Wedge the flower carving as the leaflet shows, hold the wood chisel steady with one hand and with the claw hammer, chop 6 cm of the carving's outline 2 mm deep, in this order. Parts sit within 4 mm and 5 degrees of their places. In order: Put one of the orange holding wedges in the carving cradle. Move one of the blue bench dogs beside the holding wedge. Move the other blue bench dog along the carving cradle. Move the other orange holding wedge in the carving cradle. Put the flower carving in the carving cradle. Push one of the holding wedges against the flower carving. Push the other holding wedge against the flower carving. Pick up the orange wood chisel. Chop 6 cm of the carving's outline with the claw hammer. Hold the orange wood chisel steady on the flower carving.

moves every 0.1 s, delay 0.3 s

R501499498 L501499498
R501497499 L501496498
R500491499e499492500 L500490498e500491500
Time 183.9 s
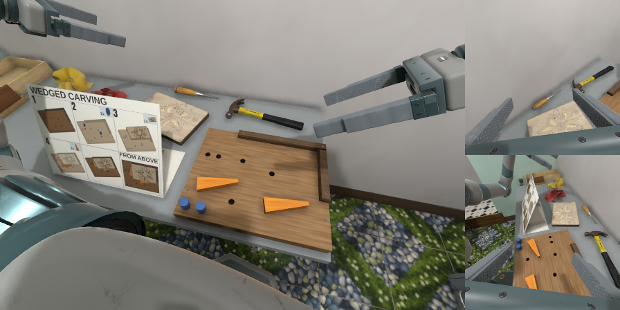C554 R544563320425562522544522587128e645579270 L418554391551551569574513435128e362591305

R500482499e499484500 L500481499e500482500
R500472498e499474500 L500472499e500473500
R501466498e500468502 L501465498e499466501
R501463498e500466503 L501463498e498464502
R501466499e500469502 L501465498e498466502
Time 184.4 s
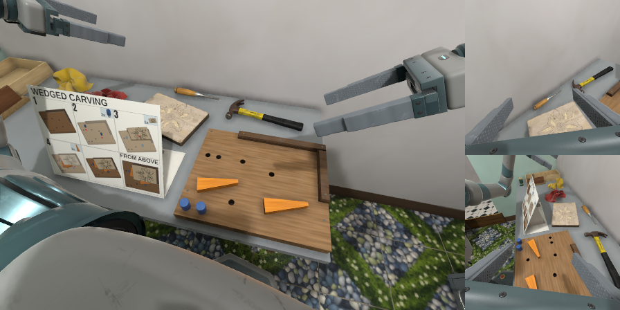C554 R544563320425562522544522587128e645577270 L418554391551551569574513434128e362590305

R500470499e499472501 L500470499e499471501
R500472499e499473500 L500471499e500472500
R500471498e500472500 L500470499e500471500
R501473498e500474499 L500472498e501473499
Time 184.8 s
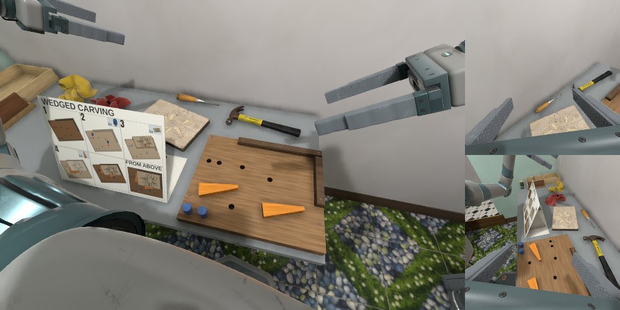C554 R544561320425562522544522587128e645576271 L418552391551551569574513435128e361588306

R501479498e500479497 L501478498e502479498
R501487498 L501487498
hold
hold
